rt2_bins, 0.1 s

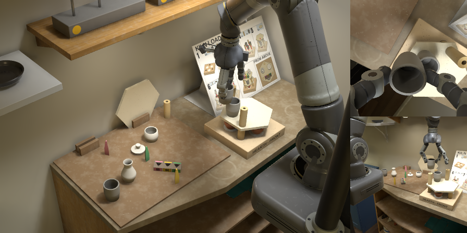R 529 -160 242, -1 0 -100, 45 -89 0, 44, tips 0 -36 175, 30 105 172, 0 31 177, -30 95 176. Base. Camera -350 921 1163, 58 -55 -60, -69 -73 1

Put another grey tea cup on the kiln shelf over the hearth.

0 128 110 131 128 128 130 206 128 128 128 128 128 128 128 128 128 128 128 128 128 128 128
